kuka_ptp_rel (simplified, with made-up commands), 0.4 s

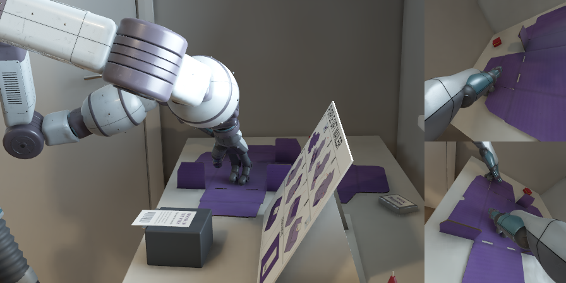R joints 89 16 -107 93 61 -44 21, 577 172 9, -4 -15 -99, 37 92 -16, 0, tips 83 118 98, 33 100 130, 7 104 135. L joints 2 20 14 120 3 -81 35, 490 464 2, -2 -1 -100, -78 -63 3, 0, tips 83 -118 98, 33 -101 130, 6 -105 137. Torso joints 534. Base. Camera 671 -1273 543, -9 96 -27, 100 8 -4

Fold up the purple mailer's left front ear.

L: PTP_REL {A1 0.08, A2 -0.37, A3 -0.46, A4 0.75, A5 -0.59, A6 -0.73, A7 0.22}
